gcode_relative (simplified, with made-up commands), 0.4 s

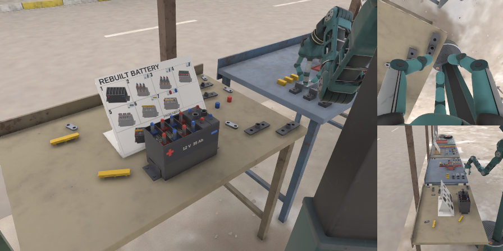R 519 -52 222, -5 -7 -100, -81 -58 8, 35, tips 0 -25 152, 22 13 153, -22 13 152. Base. Camera -463 336 664, 82 6 -57, 8 -100 1

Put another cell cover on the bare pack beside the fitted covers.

G91 G1 X-17.3 Y18.4 Z-68.1 A3.6 B-2.6 C3.6 S34.8
